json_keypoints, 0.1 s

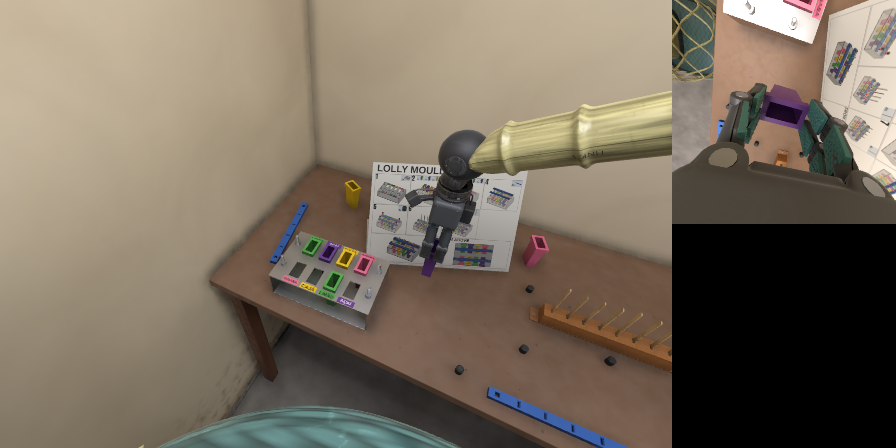R 656 -1 237, 1 0 -100, 100 -5 1, 54. Base. Camera 126 29 779, 66 26 -71, 37 -93 0
{"arm": {"points": [654.7, -1.3, 357.5, 618.5, 0.7, 237.2, 692.8, -3.3, 237.8]}, "base": [0.0, 0.0, 0.000]}

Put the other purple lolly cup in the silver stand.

{"arm": {"points": [629.2, 46.1, 367.6, 597.4, 48.5, 247.5, 661.9, 45.3, 247.7]}}
